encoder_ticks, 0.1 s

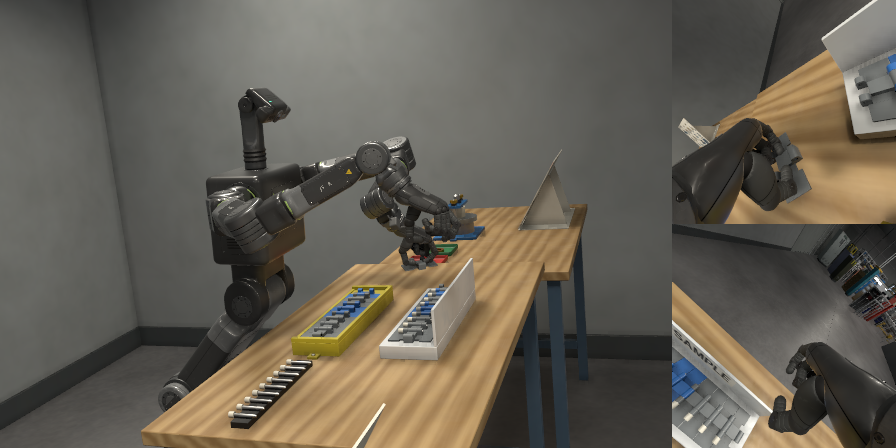R joints 93 55 -65 70 78 -78 4, 601 -402 231, 0 0 -100, 99 17 0, 21, tips 17 22 106, 17 73 107, 6 44 74, -10 40 66, -22 39 60. L joints 104 12 -108 106 71 -101 120, 440 57 68, -9 16 -98, -85 -52 -1, 8, tips 18 -30 107, 18 -62 108, 7 -44 63, -10 -41 57, -21 -41 52. Torso joints 293. Base. Camera 991 -1916 580, -36 91 -18, 93 35 -11
3108,2669,1313,2850,2941,1164,2093,21,17,22,106,17,73,107,6,44,74,-10,40,66,-22,39,60,3234,2186,817,3248,2854,904,3413,8,18,-30,107,18,-62,108,7,-44,63,-10,-41,57,-21,-41,52,293,0,0,2048

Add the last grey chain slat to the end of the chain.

3108,2669,1313,2850,2941,1164,2094,22,17,21,106,17,73,107,6,44,74,-10,40,67,-21,40,59,3240,2099,831,3300,2852,900,3385,0,18,-37,103,19,-53,104,7,-45,63,-10,-41,57,-21,-41,52,293,0,0,2048
